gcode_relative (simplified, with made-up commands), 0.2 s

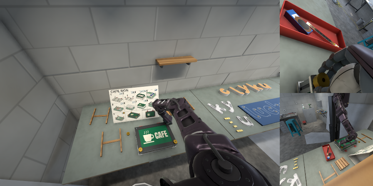R 407 -434 896, 0 0 -100, -83 -55 0, 21, tips 13 22 105, 21 55 106, 4 56 105, -9 36 47, -18 35 43. Base. Head -28 42. Camera 126 -43 1605, 66 -34 -67, -47 -89 0

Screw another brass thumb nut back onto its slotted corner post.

G91 G1 X-0.5 Y-0.6 Z0.4 A-0.1 B0.0 C21.2 S27.6
M100 (thumb) 0.4 -1.8 0.0
M100 (index) 0.0 1.7 -0.2
M100 (middle) 0.0 1.7 0.2
